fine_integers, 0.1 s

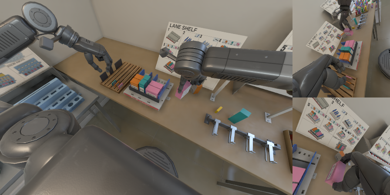R 442 37 145, 0 0 -100, 95 -31 0, 66, tips 15 6 125, 23 87 125, 6 87 125, -10 41 57, -22 41 52. L 305 400 207, 0 0 -100, -70 71 0, 16, tips 14 -31 124, 24 -62 125, 6 -62 125, -10 -40 66, -22 -39 60. Base. Head 29 52. Camera 85 40 499, 49 30 -82, 49 -87 -3
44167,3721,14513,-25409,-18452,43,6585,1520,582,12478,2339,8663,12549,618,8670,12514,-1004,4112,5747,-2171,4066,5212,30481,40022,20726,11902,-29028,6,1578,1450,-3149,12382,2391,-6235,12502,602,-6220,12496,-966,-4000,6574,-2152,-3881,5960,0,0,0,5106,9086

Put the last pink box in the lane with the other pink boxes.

44552,6174,17561,-22009,-22355,41,5124,1521,2082,12378,2357,7984,12545,608,7953,12462,-1004,4202,5572,-2136,4077,5202,30455,40019,20724,11901,-29026,6,1611,1454,-3155,12382,2394,-6237,12500,604,-6207,12463,-974,-3997,6504,-2135,-3883,5968,-6,9,-2,5104,9086
